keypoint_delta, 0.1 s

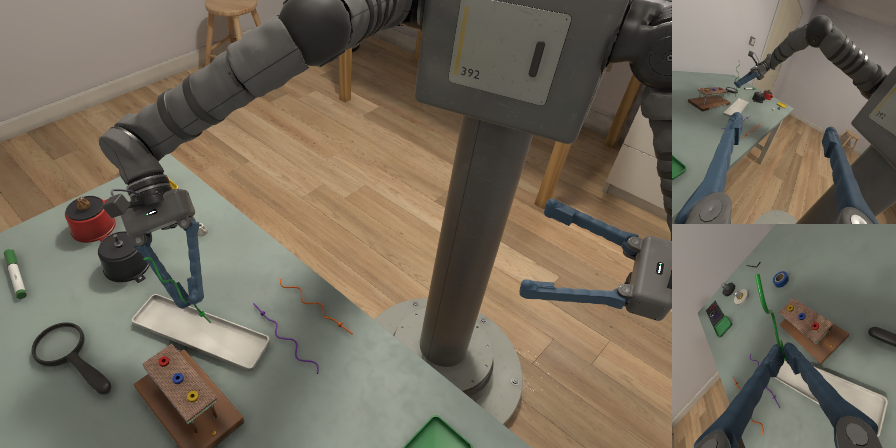R -228 642 505, 35 67 -66, -93 32 -17, 2. L 285 531 505, -89 7 45, 42 -25 87, 124. Camera 789, 0 69 72, 100 0 0

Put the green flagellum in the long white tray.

R501524522502500502512504510 L500500500
